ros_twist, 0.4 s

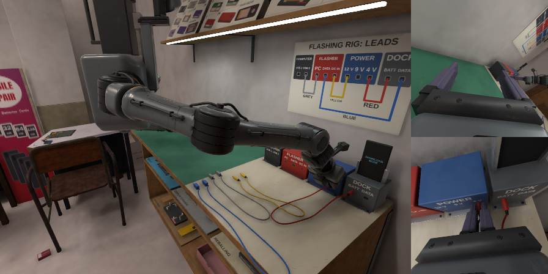R 741 -292 51, 59 31 -75, 46 -89 0, 11. L 410 258 104, 98 -19 -7, -13 -87 47, 94. Base. Camera 255 -880 478, 6 93 -36, 100 -8 -3

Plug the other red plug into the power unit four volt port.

right_twist: {linear: {x: -0.011, y: -0.005, z: -0.005}, angular: {x: 0.00, y: 0.00, z: 0.00}}
right_gripper: {position: 0.000}
left_twist: {linear: {x: 0.000, y: 0.000, z: 0.000}, angular: {x: 0.00, y: 0.00, z: 0.00}}
left_gripper: {position: 0.094}
cmd_vel: {linear: {x: 0.001, y: 0.000}, angular: {z: 0.003}}
